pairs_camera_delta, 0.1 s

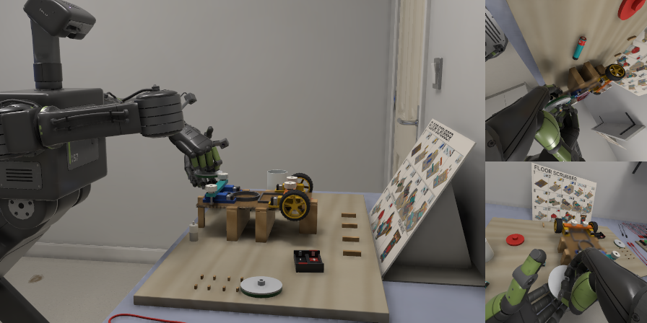R -85 29 1378, 25 87 42, 74 10 -67, 2, tips 18 34 106, 18 57 108, 6 45 62, -11 43 55, -22 42 50. L -79 -14 1394, 31 -25 -92, -7 -97 24, 96, tips 15 26 115, 21 -119 116, 4 -120 117, -12 -121 113, -29 -117 92. Base. Camera 1221, -1 -98 -18

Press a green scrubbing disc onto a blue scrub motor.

R: position x=+0 y=+11 z=+2 rotation rx=+0.0 ry=-0.1 rz=+0.0 grip=-2 thumb thumb_x=+0 thumb_y=+9 thumb_z=-4 index index_x=+2 index_y=-10 index_z=-6 middle middle_x=+0 middle_y=-1 middle_z=+1 ring ring_x=+0 ring_y=-1 ring_z=+0 little little_x=+0 little_y=+0 little_z=+0 | L: position x=+1 y=+10 z=-1 rotation rx=-0.3 ry=-0.1 rz=+0.4 thumb thumb_x=+0 thumb_y=+0 thumb_z=+0 index index_x=+0 index_y=+0 index_z=+0 middle middle_x=+0 middle_y=+0 middle_z=+0 ring ring_x=+0 ring_y=+0 ring_z=+0 little little_x=+0 little_y=-1 little_z=-1 | base forward=+0 left=+0 turn_left=+0.0
